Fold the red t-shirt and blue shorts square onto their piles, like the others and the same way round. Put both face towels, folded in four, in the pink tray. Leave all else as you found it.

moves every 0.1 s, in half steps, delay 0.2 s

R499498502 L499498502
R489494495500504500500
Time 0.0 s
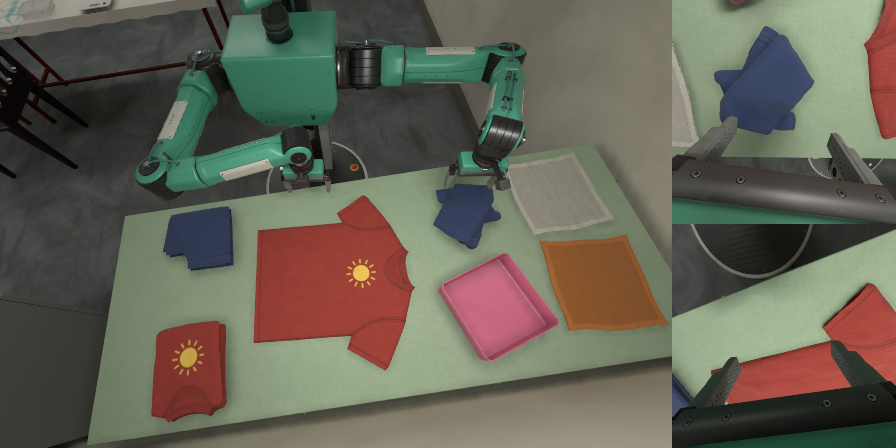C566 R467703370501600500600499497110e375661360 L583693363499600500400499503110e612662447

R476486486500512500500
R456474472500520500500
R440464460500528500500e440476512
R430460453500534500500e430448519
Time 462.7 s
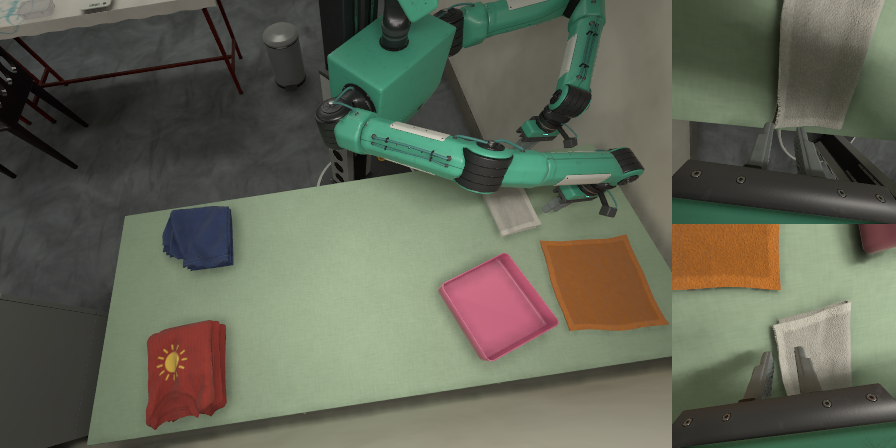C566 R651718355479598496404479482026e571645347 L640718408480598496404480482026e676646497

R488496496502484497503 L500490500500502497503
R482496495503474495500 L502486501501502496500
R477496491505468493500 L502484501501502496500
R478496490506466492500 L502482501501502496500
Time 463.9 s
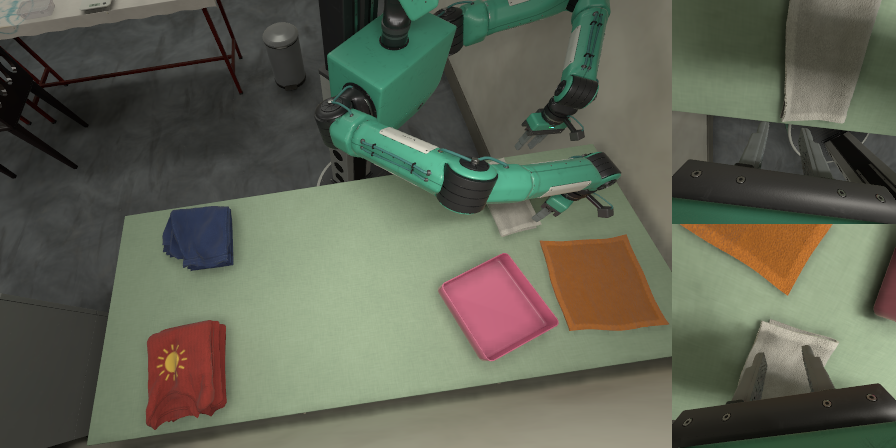C566 R643717350494600497429494430043e558639333 L643710408488599497402487485037e676642497

R486498495505464493500 L503484502501502496503
R486502495505464496500 L502484501501502496500
R486504495507464497504 L500486503501502496500
R486510495506464499500 L502486504501500496500
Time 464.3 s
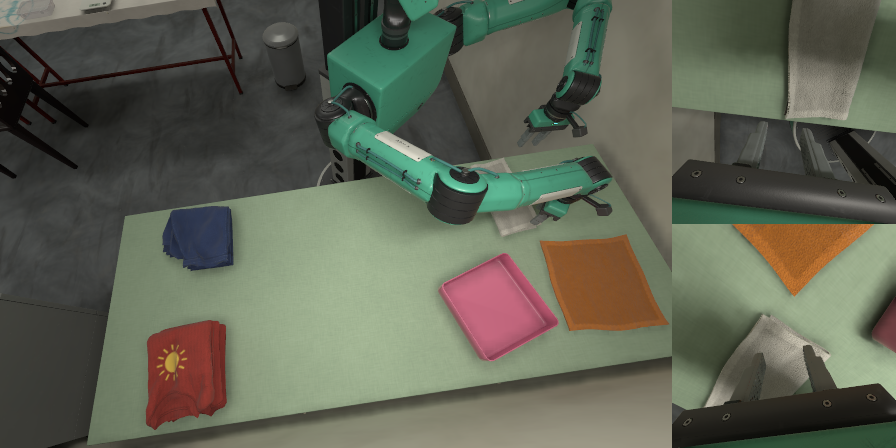C566 R640717349500600499450499414046e552640328 L644707409491600498401491487040e675640497

R488516496504464498500 L503484502502500494505
R488522496504464498500 L503484502502500494500
R489524495506464499503 L500484503501500496500
R489530495504464501500 L500486503501500496500
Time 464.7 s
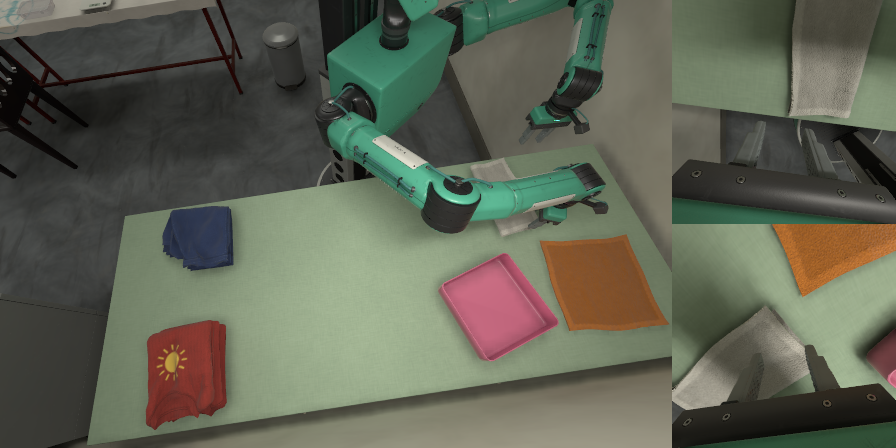C566 R638721348501600504477504403050e549644323 L645704409495600499401495487045e675638497

R490532498504464501500 L502486504501500496504e496486499
R490536498506464499500 L502486504501500496500
R491536496504466498503 L500484503501500496500
R493530495504470498500 L499486502501500496500
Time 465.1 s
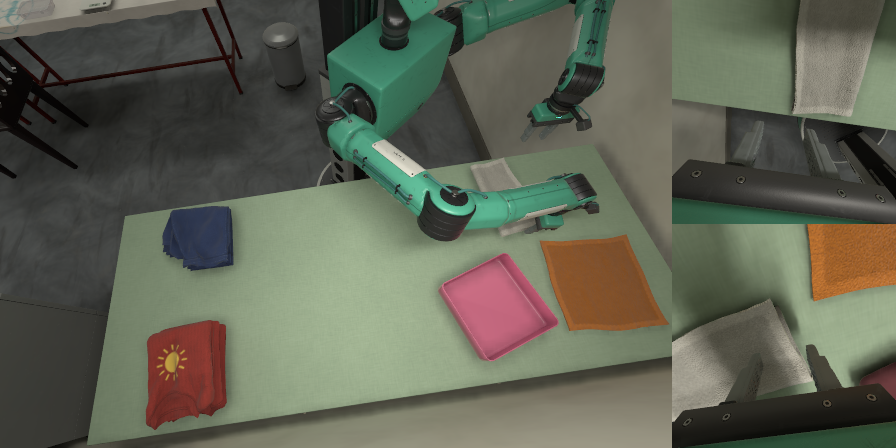C566 R636727347499600507500507400053e548649322 L646702410498600500401498487049e674637498

R496522499503478500500 L499490502
R497510500
hold
hold
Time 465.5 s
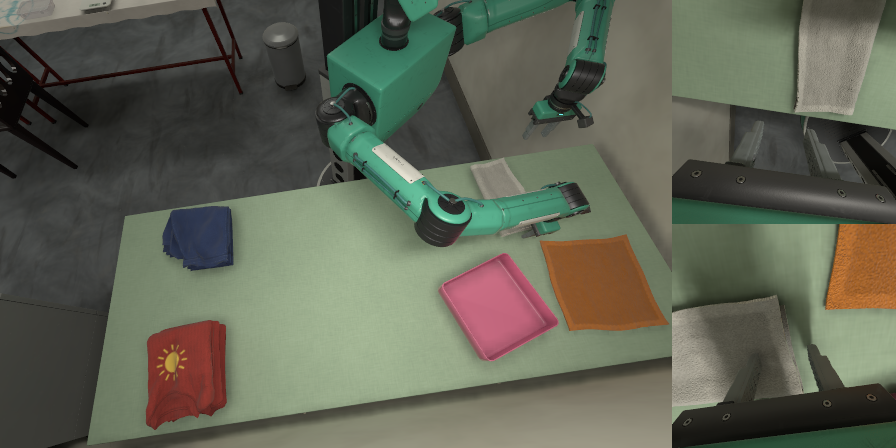C566 R635733347498600509520509402056e548654321 L646699410500600500401500487049e673635498

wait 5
R500500500
R499502502
R497506500
R497506500
R497506500
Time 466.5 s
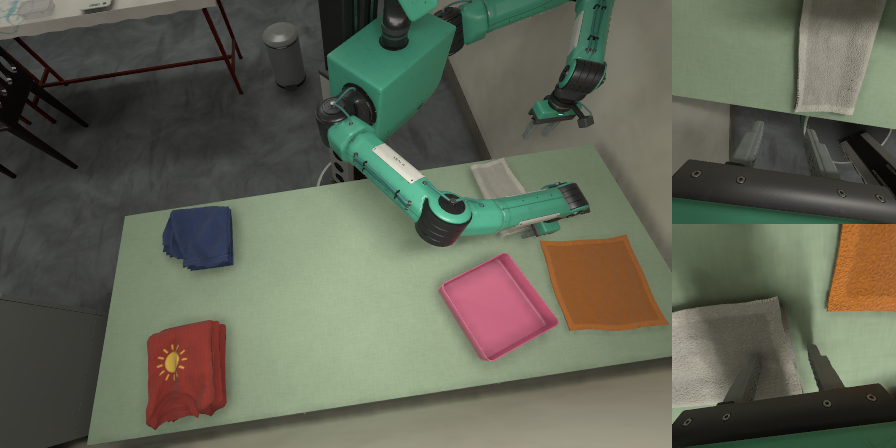C566 R636733347498600509519509402056e548655321 L646699410500600500401500487049e673635498

R497504500
R497504500
R497506500
R497506500
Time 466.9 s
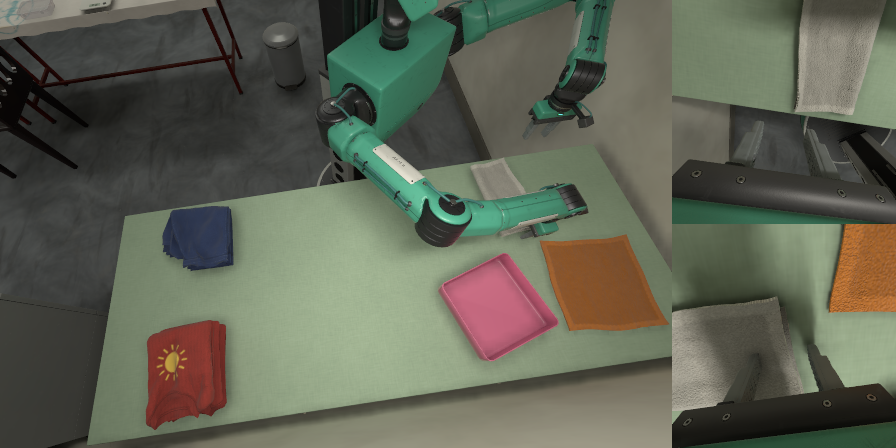C566 R636735347498600509519509402056e549655321 L646699410500600500401500487049e673635498

R497506500
hold
R497504500
hold
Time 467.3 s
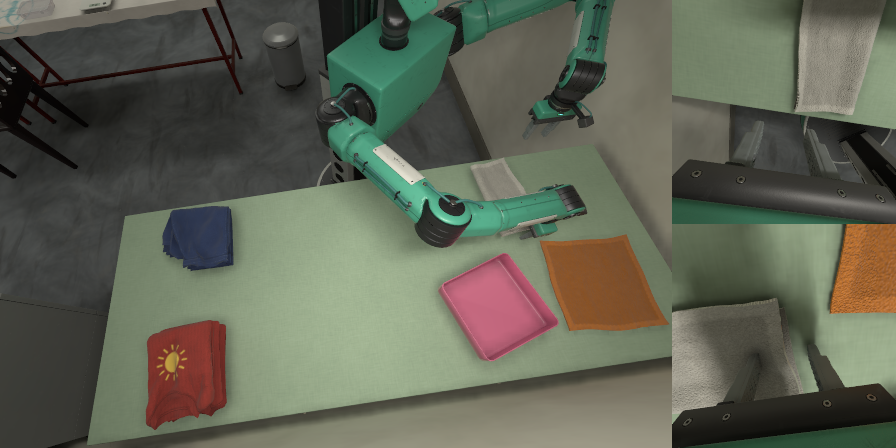C566 R636736347498600509519509402056e549656321 L646699410500600500401500487049e673635498

hold
R498504503500498500496
R497504505
R497504505502498501496
R497504505
R497506505502500501496
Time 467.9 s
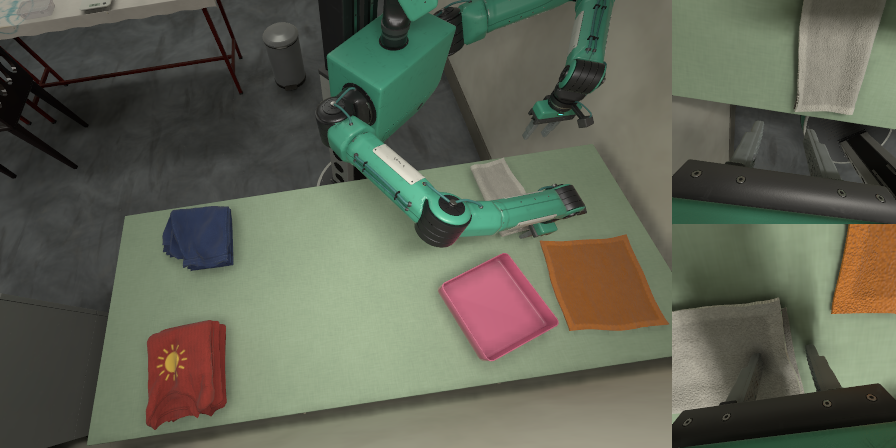C566 R636736348498600509520509402049e549656321 L646699410500600500401500487049e673635498

R495506507503500500500
R495504507503500500496
R496506509
R495506507503500502496
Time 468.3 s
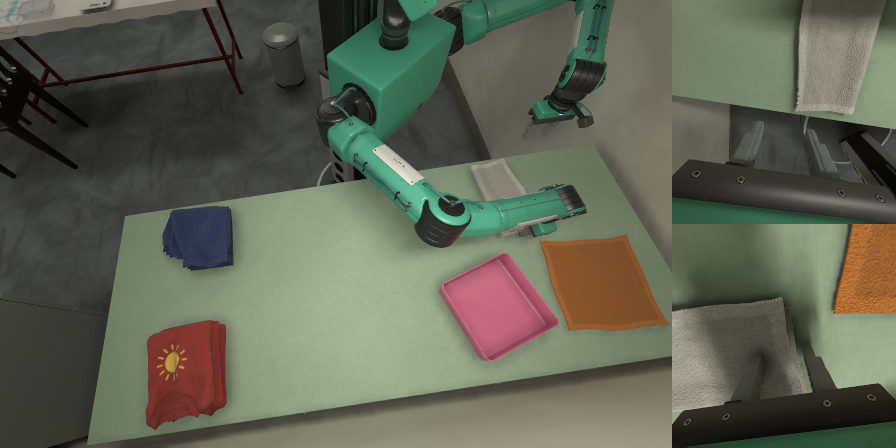C566 R635736348498599511520511403042e549657321 L646699410500600500401500487049e673635498

R496504509
R495504507504498501497
R496506509504498501500
R495506507504500501496
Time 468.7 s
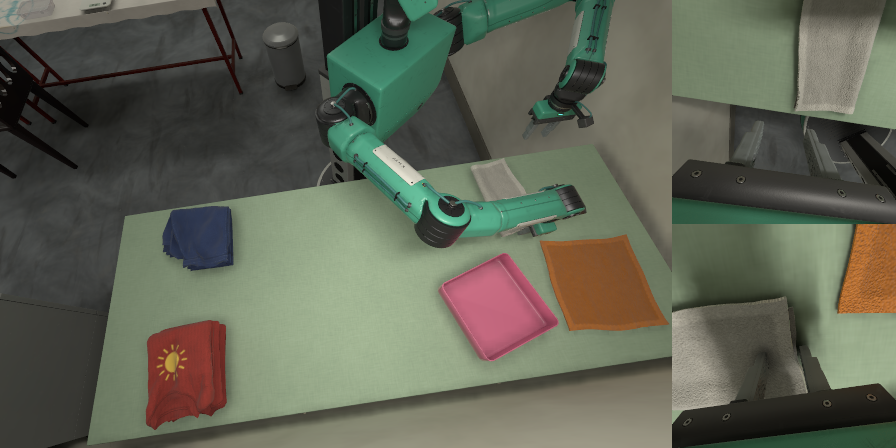C566 R635736349497599512520512403035e549657321 L646699410500600500401500487049e673635498

R496506509506500502500
R495504507506500502496
R496506509506500502500
R496504509507500500496
